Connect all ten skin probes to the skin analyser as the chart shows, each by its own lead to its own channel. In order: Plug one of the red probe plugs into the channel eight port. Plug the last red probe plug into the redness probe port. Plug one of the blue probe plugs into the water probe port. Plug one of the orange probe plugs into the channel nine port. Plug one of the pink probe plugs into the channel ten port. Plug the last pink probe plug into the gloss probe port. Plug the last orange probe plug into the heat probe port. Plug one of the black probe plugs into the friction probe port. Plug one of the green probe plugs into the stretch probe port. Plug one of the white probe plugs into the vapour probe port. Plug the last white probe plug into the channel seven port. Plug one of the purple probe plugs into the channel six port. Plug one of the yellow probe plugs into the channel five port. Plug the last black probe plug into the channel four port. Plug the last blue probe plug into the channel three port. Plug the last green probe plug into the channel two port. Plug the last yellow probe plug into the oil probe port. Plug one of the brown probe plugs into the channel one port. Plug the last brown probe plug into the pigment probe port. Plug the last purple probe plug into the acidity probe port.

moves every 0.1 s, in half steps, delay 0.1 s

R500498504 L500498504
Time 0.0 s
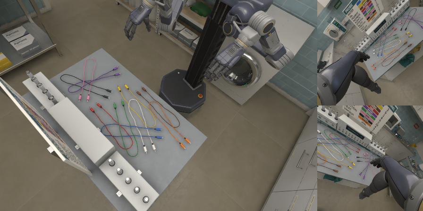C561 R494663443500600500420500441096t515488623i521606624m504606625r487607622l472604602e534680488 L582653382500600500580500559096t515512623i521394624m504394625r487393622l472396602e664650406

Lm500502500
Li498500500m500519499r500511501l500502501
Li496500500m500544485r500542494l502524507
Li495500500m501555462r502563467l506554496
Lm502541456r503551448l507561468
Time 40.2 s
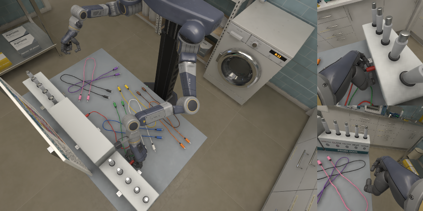C561 R394721451521591463413500450014t517526606i518567607m506543574r490540566l479539559e444704545 L491735295464589474423486562010t516471606i518437608m506455565r491458557l479460552e559696358

R547520456499464498500e478498484 L519466511500508500500m500500506r499501503l500501506e527490495
R545518457499466498500e477498485 L527466518499516498500i500501500m500501505r499500502e543492501
R545520457500466500500e474500480 L538470526496526497500m500501504r500500502l501500504e561502509
R546522454500464500500 L543476532496532497500m500501503r500500502e573508519
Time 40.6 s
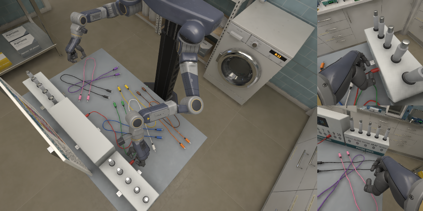C561 R405726441530591470430500429014t517526606i518567607m506543574r490540566l479539559e439704542 L496729297462590477428488568010t517471606i517435608m507456572r490459562l478461558e569695359

R539520462500470500500 L545480536498534496500r500500502e573508524
R528516472498478501500 L543482536498534496500r500500502e570506527
R517508485498488501500 L543482536496536497500r500500502e573506533
R509502495500494500500 L544482538496538497500e574504539
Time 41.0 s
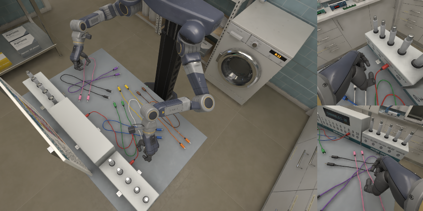C561 R412730433536591477446500416014t517526606i518567607m506543574r490540566l479539559e436705537 L505724305460590484448491585009t517470606i518435608m507457574r490459565l479461560e585696365

R503500501 L545482536497536499500r500501501e568502542
L544482534497534499500e565500543
L543482536496534500500e563498549
L544480538496536500500
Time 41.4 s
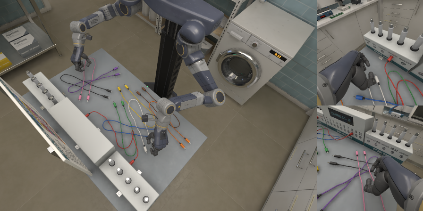C561 R413730433536591478447500415014t517526606i518567607m506543574r490540566l479539559e435705537 L514721313458590493473494596009t517470606i518435608m507457574r490460566l479461560e600697375

L543480536496536500500
L542482535496534500500
L541484533496532500500
L539484532497532499500e541484546
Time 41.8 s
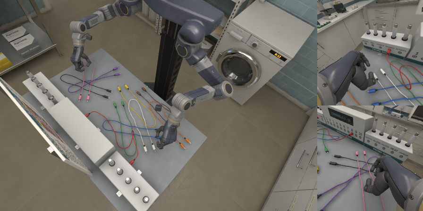C561 R413730433536591478447500415014t517526606i518567607m506543574r490540566l479539559e435705537 L523717320457590500495498600009t517470606i518435608m507457574r490460566l479461560e609696385

L528488524497524499500
L516492514497514499500
hold
L503498501
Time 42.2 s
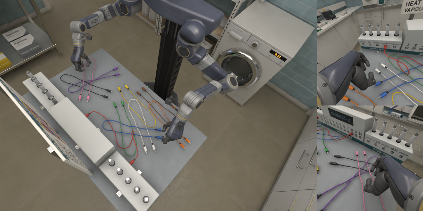C561 R413730433536591478447500415014t517526606i518567607m506543574r490540566l479539559e435705537 L529715326458591505513500599009t517470606i518435608m507457574r490460566l479461560e615694393

hold
hold
hold
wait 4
B500503502
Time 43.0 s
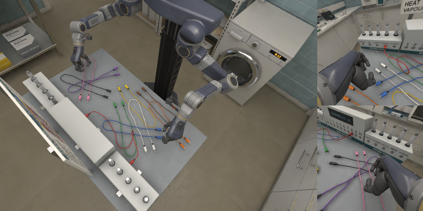C561 R413730433536591478447500415014t517526606i518567607m506543574r490540566l479539559e435705537 L529715326458591506513500599009t517470606i518435608m507457574r490460566l479461560e615694393

B500510510
B499521521
B499532531
B498542540
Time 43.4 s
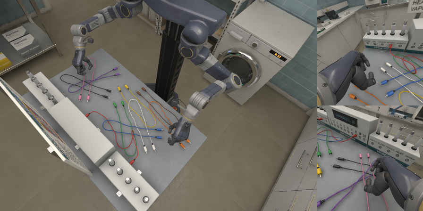C561 R421730422538590480452500412014t517526606i518567607m506543574r490540566l479539559e438705526 L543714321458591503508500600009t517470606i518435608m507457574r490460566l479461560e626694392

B497550548
B496557554
R502498504 B496561559
B496563561
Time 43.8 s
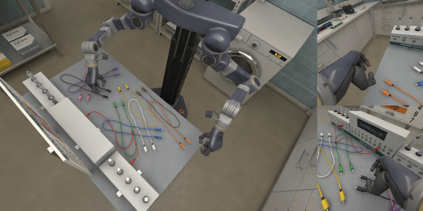C561 R446730393540591485465500406014t517526606i518567607m506543574r490540566l479539559e446705504 L581715311458591497494500600009t517470606i518435608m507457574r490460566l479461560e648694393

B496563562
B496562561
B496559557
B496554552
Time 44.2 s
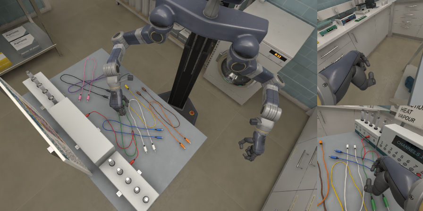C561 R485730362542591493483500401014t517526606i518567607m506543574r490540566l479539559e464705471 L633715306459591490475500597009t517470606i518435608m507457574r490460566l479461560e684694400

B497547545
B498538537
L493496504 B499528527
B500517516
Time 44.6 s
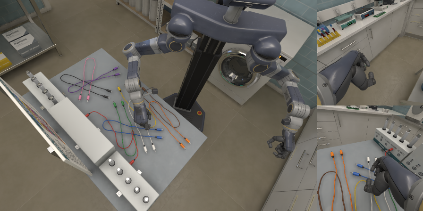C561 R517730345542591499496500400014t517526606i518567607m506543574r490540566l479539559e485705447 L672715309460590484463500593009t517470606i518435608m507457574r490460566l479461560e712694411

B500506506
L495496503500500500500
hold
hold
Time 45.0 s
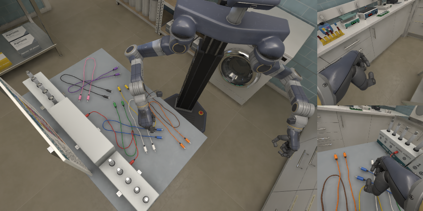C561 R518730344542591499497500400014t517526606i518567607m506543574r490540566l479539559e486705445 L673714310461591484462500592009t517470606i518435608m507457574r490460566l479461560e714694411

hold
hold
L501500502
hold
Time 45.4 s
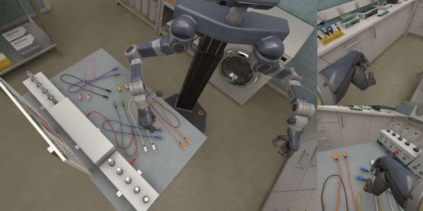C561 R519730344542591499497500400014t517526606i518567607m506543574r490540566l479539559e486705445 L674715310461590484462500592009t517470606i518435608m507457574r490460566l479461560e714694412

hold
hold
R505508502t500501500
R512518501
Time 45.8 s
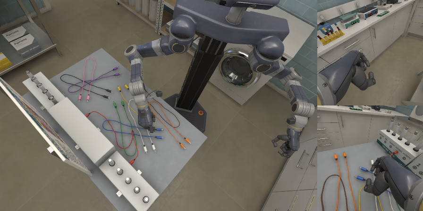C561 R519730344542591499497500400014t517526606i518567607m506543574r490540566l479539559e486705445 L674715310461591484462500592009t517470606i518435608m507457574r490460566l479461560e714694412

R518534500500498500500
R522548500
R525554501500498500500
R522552500
